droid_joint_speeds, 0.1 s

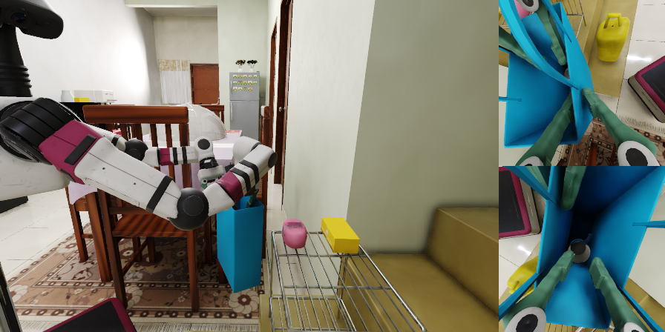R joints 38 37 76 -132 109 -61, 503 -272 336, 9 20 -98, 93 -37 1, 28. L joints 64 -13 32 -142 82 -84, 488 -174 339, -12 -58 -81, -95 31 -8, 2. Torso joints 520. Camera 51 -762 663, 68 69 -26, 71 -70 1

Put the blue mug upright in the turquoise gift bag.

[0.06, 0.41, 0.06, 0.74, -0.03, 0.13, 0.72, 0.00, 0.00, 0.01, 0.00, 0.00, 0.00, 1.00, 0.000]
